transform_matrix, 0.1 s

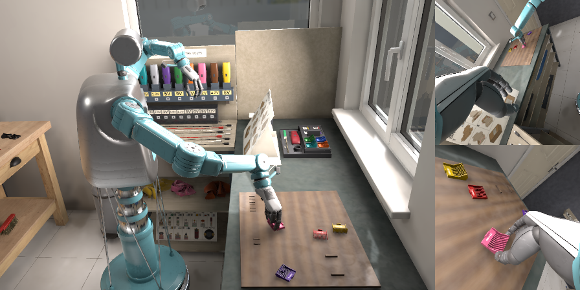R 510 -506 45, -1 7 -100, 7 -99 -7, 27, tips 15 18 124, 15 76 126, 6 44 64. L 372 159 353, 0 0 -100, -58 82 0, 30, tips 15 -24 125, 21 -69 125, 4 -69 125. Base. Camera 86 -1484 878, 21 88 -44, 97 -26 -5
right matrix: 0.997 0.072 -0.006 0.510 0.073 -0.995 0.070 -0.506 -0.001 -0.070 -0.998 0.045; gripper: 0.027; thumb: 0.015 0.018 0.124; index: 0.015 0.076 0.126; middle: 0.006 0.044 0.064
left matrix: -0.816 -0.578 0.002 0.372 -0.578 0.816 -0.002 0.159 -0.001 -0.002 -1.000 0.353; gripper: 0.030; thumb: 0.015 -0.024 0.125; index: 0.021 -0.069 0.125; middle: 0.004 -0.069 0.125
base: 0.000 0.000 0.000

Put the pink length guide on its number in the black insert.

right matrix: 0.990 0.139 -0.011 0.515 0.139 -0.988 0.070 -0.507 -0.001 -0.071 -0.998 0.086; gripper: 0.012; thumb: 0.015 0.027 0.123; index: 0.016 0.067 0.125; middle: 0.006 0.044 0.063
left matrix: -0.816 -0.578 0.002 0.372 -0.578 0.816 -0.002 0.160 -0.001 -0.003 -1.000 0.353
